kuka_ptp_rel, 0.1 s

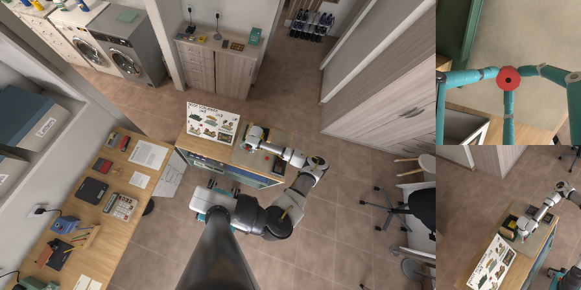R joints 72 33 -104 108 66 -73 -89, 495 -73 54, 1 0 -100, -98 17 -1, 29, tips 0 -21 198, 18 11 199, -18 11 198. Torso joints 506. Base. Camera 30 12 1185, 34 13 -93, 34 -94 0

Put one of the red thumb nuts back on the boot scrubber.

PTP_REL {A1 2.20, A2 -0.24, A3 0.84, A4 -0.33, A5 2.64, A6 -0.96, A7 -6.01}
GRIP(14.6)
